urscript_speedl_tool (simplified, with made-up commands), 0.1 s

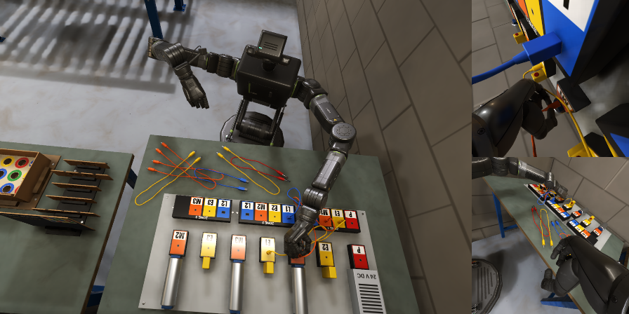R -77 757 666, 24 96 12, 45 0 -90, 12, tips 17 28 106, 17 66 108, 6 44 74, -10 40 66, -21 39 59. L 298 858 60, 28 40 -87, 96 -12 26, 0, tips 18 -36 106, 18 -57 109, 7 -45 62, -10 -43 55, -22 -42 50. Base. Camera 1742, 7 88 47, 100 -8 0

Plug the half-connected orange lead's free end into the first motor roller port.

right: speedl(in_tool([0.000, 0.000, 0.000, 0.00, 0.00, 0.00]), a=5)
right: rq_move(222)
right: set_thumb([0.000, 0.000, 0.000])
right: set_index([0.000, 0.000, 0.000])
right: set_middle([0.000, 0.000, 0.000])
right: set_ring([0.000, 0.000, 0.000])
right: set_little([0.000, 0.000, 0.000])
left: speedl(in_tool([0.002, 0.006, -0.003, 0.00, 0.00, 0.00]), a=5)
left: rq_move(254)
left: set_thumb([0.000, 0.000, 0.000])
left: set_index([0.000, 0.000, 0.000])
left: set_middle([0.000, 0.000, 0.000])
left: set_ring([0.000, 0.000, 0.000])
left: set_little([0.000, 0.000, 0.000])
set_base([0.000, 0.000, 0.00])
